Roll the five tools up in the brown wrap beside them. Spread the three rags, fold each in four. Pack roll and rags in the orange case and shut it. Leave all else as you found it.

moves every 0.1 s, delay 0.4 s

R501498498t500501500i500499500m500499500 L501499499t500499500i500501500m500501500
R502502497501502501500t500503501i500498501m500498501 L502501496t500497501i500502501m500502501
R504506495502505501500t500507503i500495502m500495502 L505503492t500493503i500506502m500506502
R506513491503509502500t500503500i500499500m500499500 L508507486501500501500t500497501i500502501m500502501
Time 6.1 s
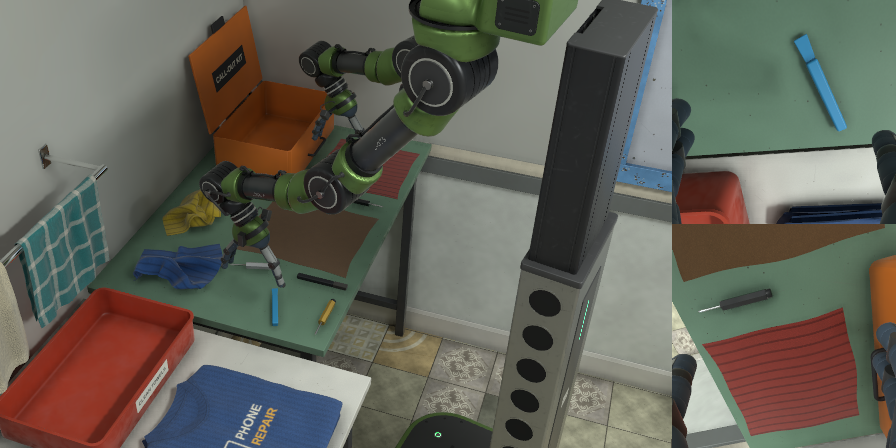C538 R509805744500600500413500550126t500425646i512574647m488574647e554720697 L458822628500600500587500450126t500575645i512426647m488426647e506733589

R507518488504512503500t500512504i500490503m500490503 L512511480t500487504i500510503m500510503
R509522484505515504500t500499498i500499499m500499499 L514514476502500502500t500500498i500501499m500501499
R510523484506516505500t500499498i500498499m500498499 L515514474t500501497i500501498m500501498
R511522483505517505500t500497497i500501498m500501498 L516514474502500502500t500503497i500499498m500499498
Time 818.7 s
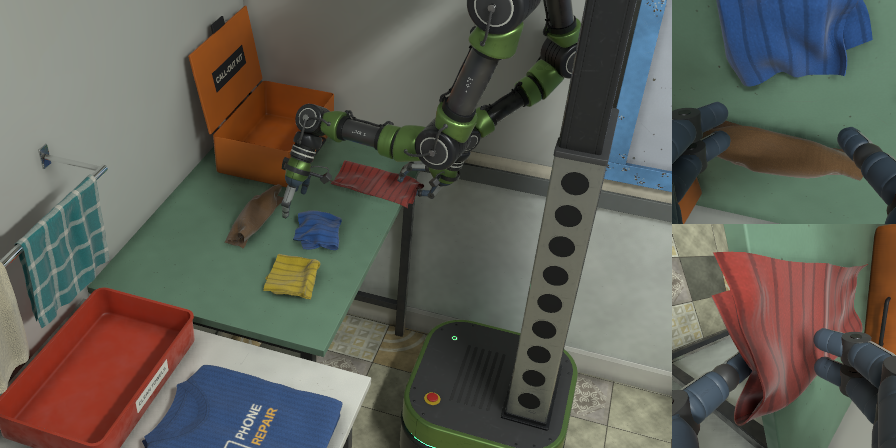C538 R558843747426561528442421521041t500471645i512529647m488529646e657751766 L478823700485597520466514407079t500549645i512452646m488453647e566754661

R498499500498500495500t500503500i500498500m500498500
R498499500498500495500t500510498i500493499m500493499
Rt500504500i500495500m500496500
R501501500499500496500t500504500m500496500
R501501500498500495500t500501501i500496500m500497500
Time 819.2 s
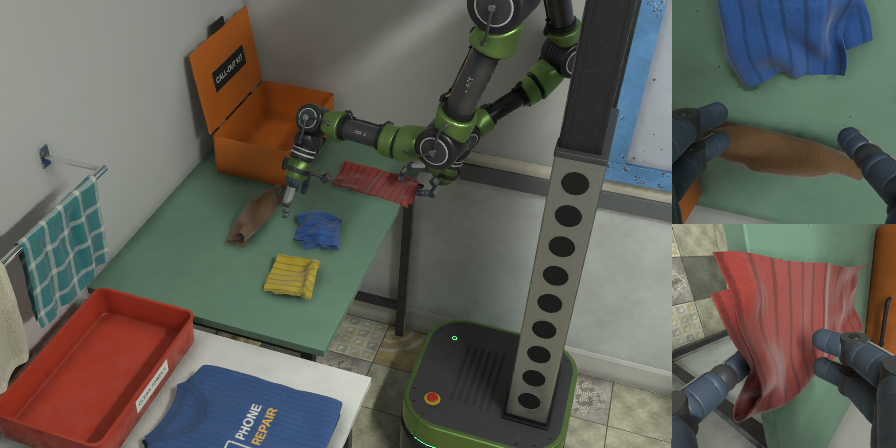C538 R558842747428564527440423522038t500473645i512527646m488527646e657751764 L478823700485597520466514407079t500549645i512452646m488453647e566754661

Rt500503499
R501500499499500497500t500509497i500493498m500493498
R501501499499500497500t500503501i500496501m500496501
R501501499498500495500t500501502i500497501m500497501
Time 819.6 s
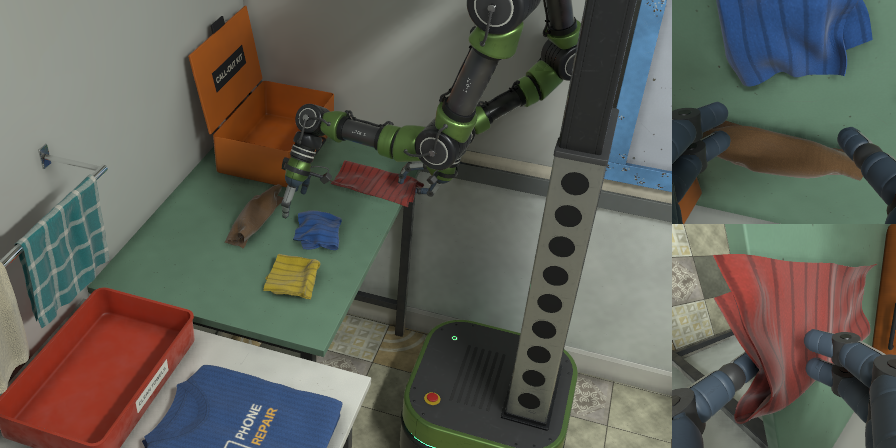C538 R558843747431567526437426523028t500478645i512523646m488523646e657752763 L478823700485597520466514407079t500549645i512452646m488453647e566754661

R501501499t500501502i500497501m500498501
R502500500499500497500t500504500i500495500m500495500
R501500500499500496500t500505500i500495500m500495500
R501500500498500495500t500505500i500495500m500495500
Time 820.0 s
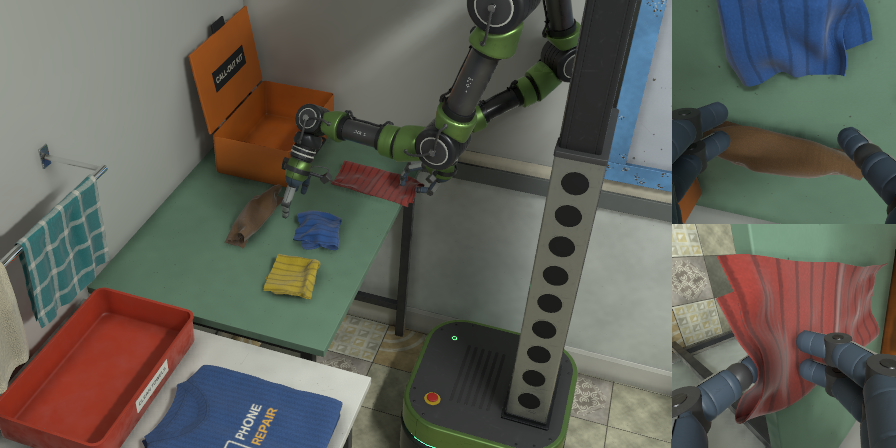C538 R558843747434571524434429525018t500483644i512517646m488518646e656752762 L478823700485597520466514407079t500549645i512452646m488453647e566754661

R501500499498500496500t500505500i500495500m500495500
R502501499t500505500i500495500m500495500
R502501499500500499500t500505500i500495500m500495500
Rt500505500i500494500m500495500
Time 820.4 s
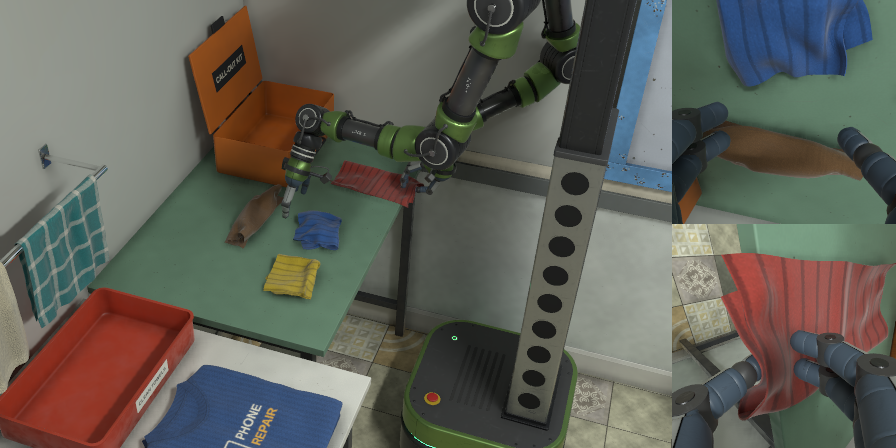C538 R558844747438575523430434526008t500487646i512512647m488513647e655753760 L478823700485597520466514407079t500549645i512452646m488453647e566754661

Rt500505500i500494500m500495500
Rt500506499i500493499m500494499
Rt500502499m500493499
Rt500508496i500492496m500493497
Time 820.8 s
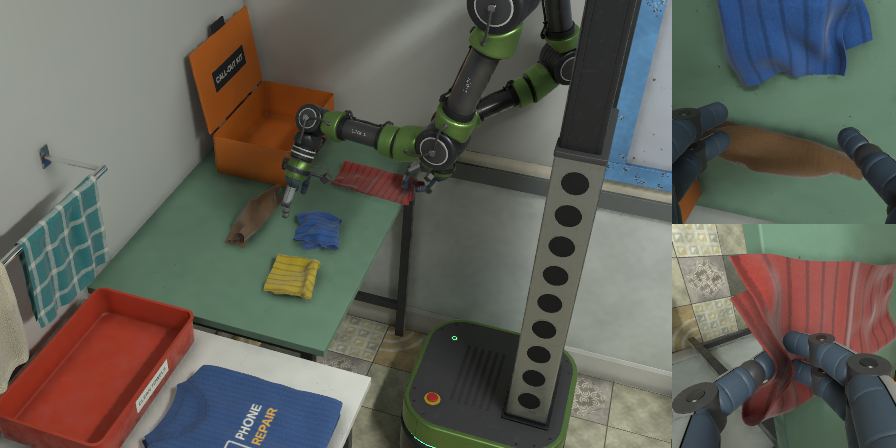C538 R558844746440577522428436527000t500492646i512508647m488508647e655753759 L478823700485597520466514407079t500549645i512452646m488453647e566754661

Rt500517492i500486493m500488494
Rt500524487i500481490m500483491
Rt500525486i500480490m500482490
hold
R501499499i500481490
